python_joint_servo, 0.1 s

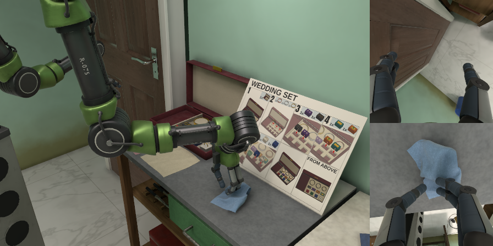R joints 50 1 90 33 -107 66, 349 -464 839, -2 -5 -100, -36 -93 6, 18, tips 0 -18 145, 12 17 147, -12 17 147. L joints 0 14 85 0 -110 0, 596 220 905, 48 0 -88, -88 0 -48, 126, tips 0 75 145, 12 -74 147, -12 -74 147. Torso joints 734. Camera -424 -798 1514, 75 46 -47, 51 -86 -4
right.servo_j([0.876, 0.014, 1.565, 0.579, -1.869, 1.159])
right.gripper.move(0.018)
right.move_thumb(0.000, -0.018, 0.145)
right.move_index(0.012, 0.017, 0.147)
right.move_middle(-0.012, 0.017, 0.147)
left.servo_j([0.001, 0.239, 1.485, 0.000, -1.923, -0.001])
left.gripper.move(0.126)
left.move_thumb(0.000, 0.075, 0.145)
left.move_index(0.012, -0.074, 0.147)
left.move_middle(-0.012, -0.074, 0.147)
torso.move(0.734)

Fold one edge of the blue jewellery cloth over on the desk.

right.servo_j([0.890, 0.017, 1.532, 0.570, -1.852, 1.131])
right.move_index(0.012, 0.016, 0.147)
